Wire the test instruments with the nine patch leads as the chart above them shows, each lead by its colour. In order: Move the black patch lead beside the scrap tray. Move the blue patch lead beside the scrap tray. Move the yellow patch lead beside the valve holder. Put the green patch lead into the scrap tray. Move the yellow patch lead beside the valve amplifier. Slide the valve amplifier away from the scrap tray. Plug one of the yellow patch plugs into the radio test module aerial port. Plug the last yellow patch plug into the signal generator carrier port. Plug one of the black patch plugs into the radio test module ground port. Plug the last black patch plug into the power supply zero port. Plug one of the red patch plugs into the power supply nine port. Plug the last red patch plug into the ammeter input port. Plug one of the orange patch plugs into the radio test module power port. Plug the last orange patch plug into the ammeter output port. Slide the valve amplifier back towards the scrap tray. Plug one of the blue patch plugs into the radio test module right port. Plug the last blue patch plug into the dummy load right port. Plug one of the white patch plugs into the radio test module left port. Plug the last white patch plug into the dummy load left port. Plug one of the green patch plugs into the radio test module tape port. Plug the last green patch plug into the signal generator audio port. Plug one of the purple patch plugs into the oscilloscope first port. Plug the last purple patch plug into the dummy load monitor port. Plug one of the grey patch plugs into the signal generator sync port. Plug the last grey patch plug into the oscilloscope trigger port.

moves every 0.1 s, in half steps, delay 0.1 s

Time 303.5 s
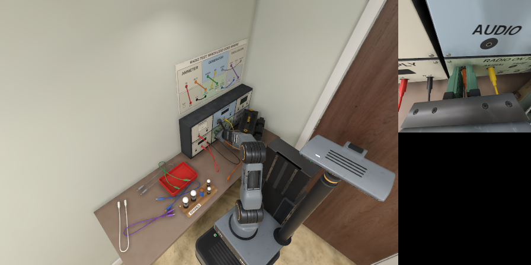C543 R534735502453553570569473567010e562663396

R502500499
R500500500501500502500
hold
R503500501
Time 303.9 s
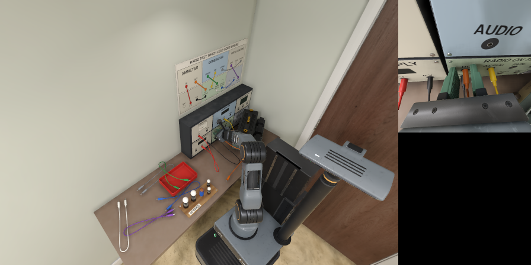C543 R534735502452552571569472567024e562663396

hold
hold
R501498497500500500517
R509488485
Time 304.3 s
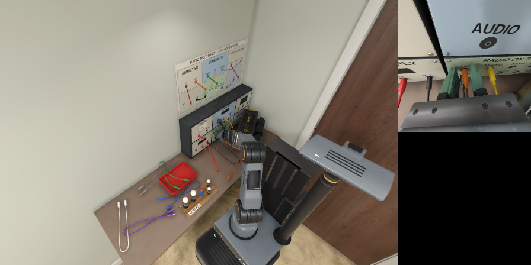C543 R534735502452552571569472567024e562663395

R521478470
R534476456501496497500
R539484450500490493500
R524490449499478484500
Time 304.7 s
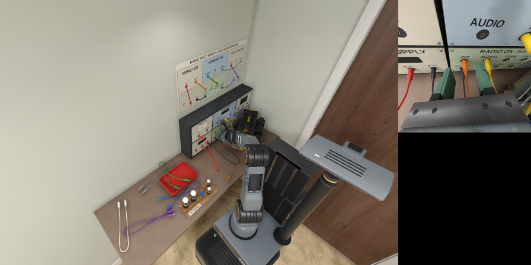C543 R540730494451553569566470569041e564659387

R502494448499464477500
R490500442496454472500
R489506433491448472500
R493510431489446472500
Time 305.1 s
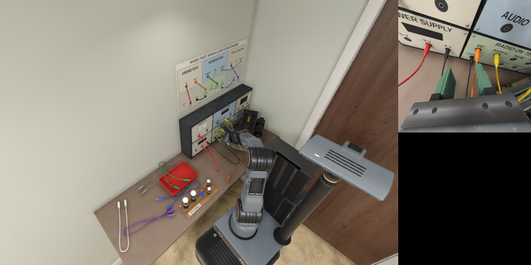C543 R540730482443564551536463586041e565658381

R498514432485444469500
R506516436481446472500
R511518437480446473500
R520522436478444474500
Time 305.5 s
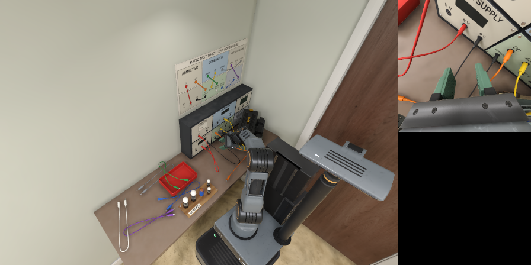C543 R540733468444580520493471596041e565657381

R524524434476444478500
R526524427472446483500
R525526419471446488500
R522524409469446497500
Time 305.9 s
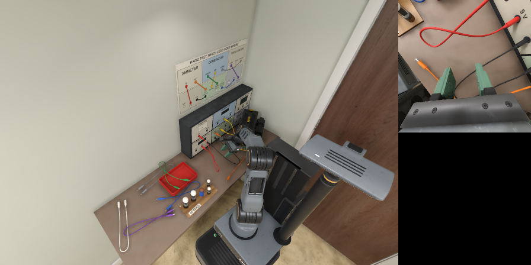C543 R545737455452587488458489590041e565658383

R517524405464446504500
R511528404461448514500
R507534412461452521500
R505544427465460528500
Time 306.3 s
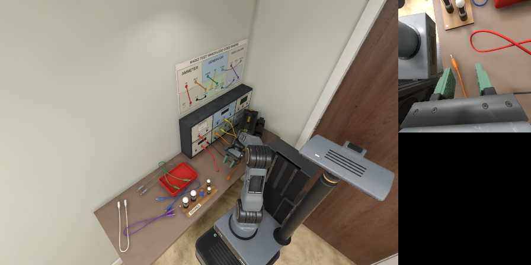C543 R549744433459575447425506566041e566660389

R504548447469468530500
R503544469477480527500
R501534487484490520500
R499518496493496512500
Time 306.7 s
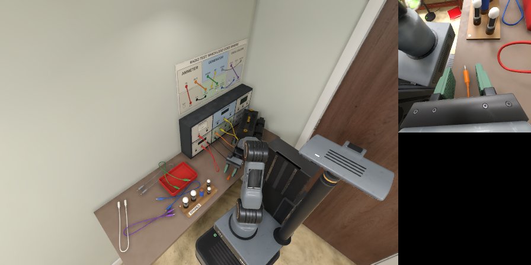C543 R549752426457556429415501553041e567665400

hold
R500500500500500500500
hold
R500502500500500500483
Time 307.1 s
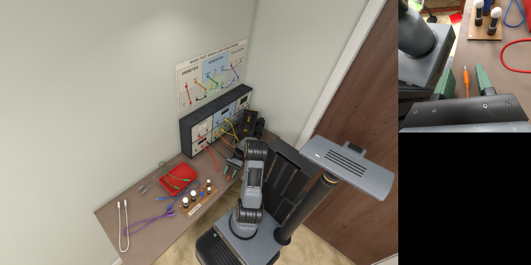C543 R549753426456554428415500552041e567666401

R500504500
R500510500
R500512500
R501512497
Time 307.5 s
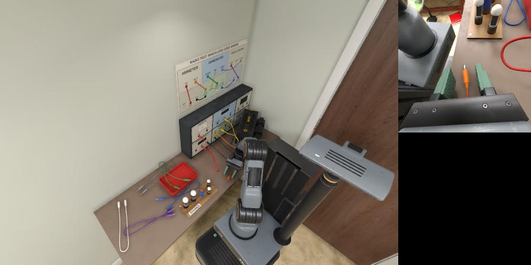C543 R549755426456554428415500552034e567666402

R502510499499500498500
R500512500
R500512500
R500512500
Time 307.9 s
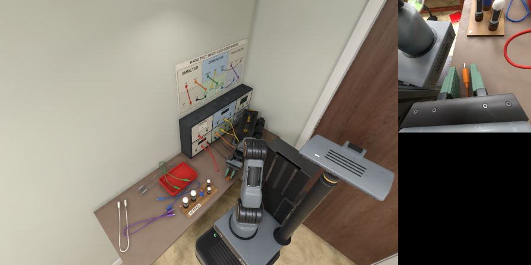C543 R549757425457554428415501552024e567667404

R500512500
R500500500
hold
hold
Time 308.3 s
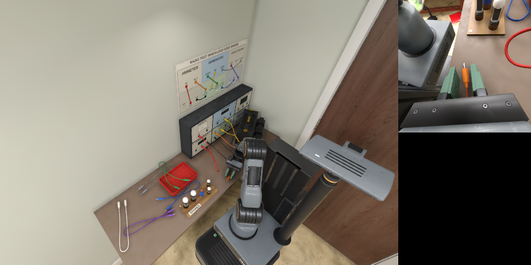C543 R549758425456554428415500552024e567668404

hold
hold
hold
R500500500500500500475
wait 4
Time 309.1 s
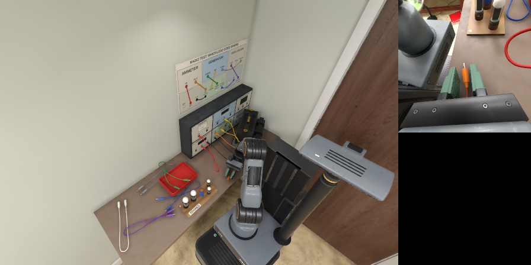C543 R549758425456554428415500552015e567667404

hold
hold
hold
R505484511506500491500
R511464524511502481500
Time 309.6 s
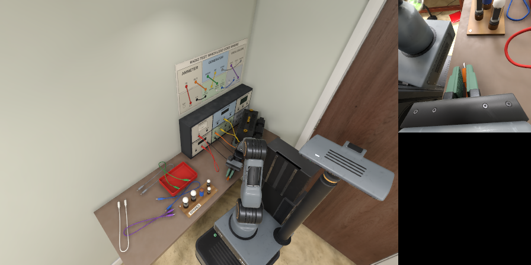C543 R549758425456554428415500552010e567667404

R510442544518512469500
R503430563522522464500
R492430579524536467500
R482440586526546474500
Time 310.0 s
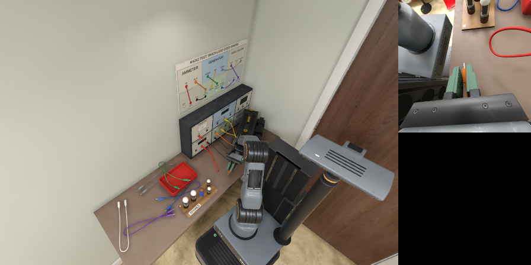C543 R551747434464570439420511559010e566663396

R477450589525554483500
R474458584523556492500
R470462582523558502500
R463462575520560508500
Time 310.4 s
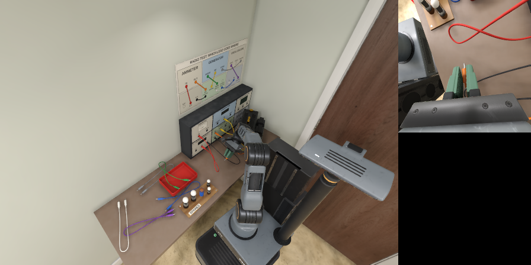C543 R546735454456585470453507588010e565660390

R461462564517560515500
R462460559515560519500
R462462551513558523500
R463462546509556525500
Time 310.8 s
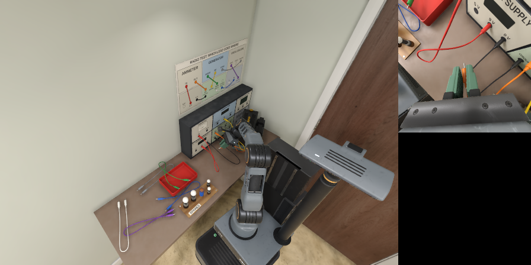C543 R538727468441581502494493600010e565659385

R462460544509556528500
R462460540509558528500
R458464535507556529500
R459468529506554527500
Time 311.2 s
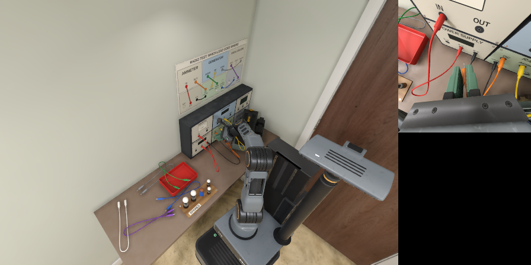C543 R531719476434570529531489595010e564657381

R464476526502550525500
R473486518500542522500
R482496512499532517500
R489500509500524512500
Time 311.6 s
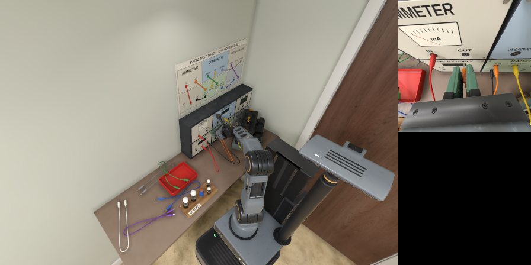C543 R524714481438557554563496577010e563656375

R496502505499514506500
hold
hold
hold
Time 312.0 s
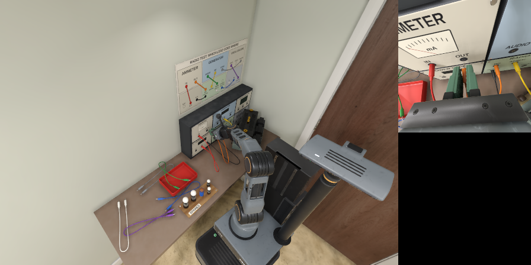C543 R523714483442554560572500569010e563656374

hold
hold
R498500501
R495500503499498498500
R493500504
